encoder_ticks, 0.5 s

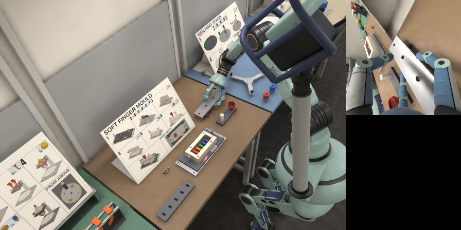R joints 24 38 94 -127 -76 -147, 463 -21 59, 0 79 -61, 1 -61 -79, 58, tips 0 -33 146, 33 21 148, -34 20 148. Torso joints 161. Base. Camera -185 866 1146, 50 -47 -73, -77 -63 -12
2319,2486,3117,602,1188,372,58,0,-33,146,33,21,148,-34,20,148,161,0,0,2048

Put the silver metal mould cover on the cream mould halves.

2251,2341,3277,643,1236,389,42,0,-33,146,13,13,142,-13,12,141,161,0,0,2048
